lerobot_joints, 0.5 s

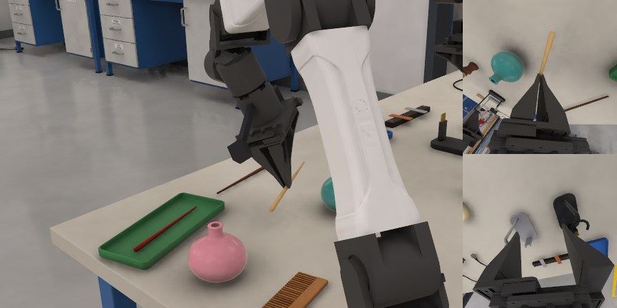R joints 1 27 73 83 91 0, 398 -296 916, -4 -2 -100, -2 100 -2, 75. L joints 12 32 81 71 64 -44, 406 178 849, -15 -42 -90, 80 49 -36, 4. Camera -254 651 1206, 81 -47 -36, -52 -85 -5
{"right_j1.pos": 1.4, "right_j2.pos": 27.1, "right_j3.pos": 72.6, "right_j4.pos": 82.7, "right_j5.pos": 91.3, "right_j6.pos": 0.3, "right_grip.pos": 100, "left_j1.pos": 12.1, "left_j2.pos": 32.5, "left_j3.pos": 80.6, "left_j4.pos": 70.5, "left_j5.pos": 64.0, "left_j6.pos": -44.2, "left_grip.pos": 5}

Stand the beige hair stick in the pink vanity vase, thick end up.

{"right_j1.pos": 1.4, "right_j2.pos": 27.1, "right_j3.pos": 72.6, "right_j4.pos": 82.7, "right_j5.pos": 91.3, "right_j6.pos": 0.3, "right_grip.pos": 100, "left_j1.pos": 5.8, "left_j2.pos": 29.9, "left_j3.pos": 86.2, "left_j4.pos": 70.9, "left_j5.pos": 56.4, "left_j6.pos": -33.0, "left_grip.pos": 0}
